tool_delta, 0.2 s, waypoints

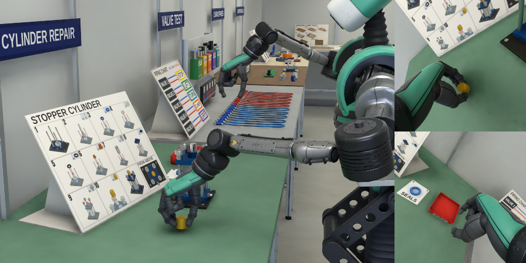R 112 294 1867, 0 100 0, -98 0 21, 23, tips 15 20 124, 15 73 125, 6 44 75, -10 40 66, -22 39 60. L -37 500 1279, 1 100 1, 98 0 -20, 18, tips 16 -29 124, 24 -63 126, 6 -61 125, -10 -43 56, -22 -42 51. Base. Camera 525, 0 22 98, 100 0 0

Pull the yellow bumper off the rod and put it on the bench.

R500500500501500501499t500499500i500499500m501500500r500500500l500500500 L501500503500499500484t502487496i499512496m500503499r500500500l501501501 B500500500
